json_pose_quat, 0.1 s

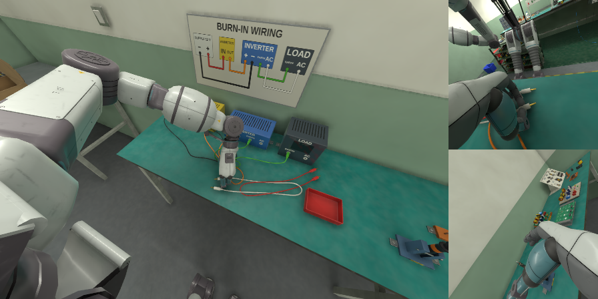R 361 -540 302, 87 45 -19, 43 -89 -13, 119, tips 21 -14 152, 30 130 154, 6 130 155. L 486 184 2, -6 10 -99, 85 53 0, 0, tips 25 -46 133, 28 -71 136, 9 -54 86. Base. Head 26 51. Camera 191 33 623, 57 28 -77, 44 -90 0
{"right": {"position": [0.361, -0.540, 0.302], "rotation": [0.188, -0.760, -0.131, -0.608], "gripper": 0.119, "thumb": [0.021, -0.014, 0.152], "index": [0.030, 0.130, 0.154], "middle": [0.006, 0.130, 0.155]}, "left": {"position": [0.486, 0.184, 0.002], "rotation": [0.048, -0.485, -0.872, -0.029], "gripper": 0.000, "thumb": [0.025, -0.046, 0.133], "index": [0.028, -0.071, 0.136], "middle": [0.009, -0.054, 0.086]}, "base": [0.000, 0.000, 0.000], "head": [0.453, 0.886]}

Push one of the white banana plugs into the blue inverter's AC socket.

{"left": {"position": [0.486, 0.184, 0.006], "thumb": [0.027, -0.065, 0.122], "index": [0.031, -0.050, 0.123], "middle": [0.009, -0.054, 0.084]}}
